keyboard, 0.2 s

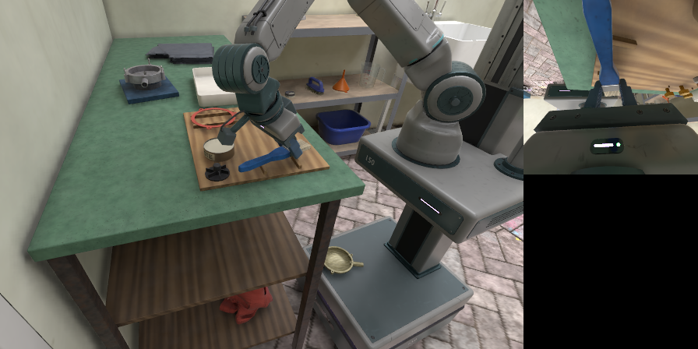R 70 321 524, 44 83 34, -60 -1 80, 31. Base. Camera 1195, 2 60 80, 100 -3 0

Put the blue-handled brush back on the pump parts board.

> d2 f12 s1 l1 x31
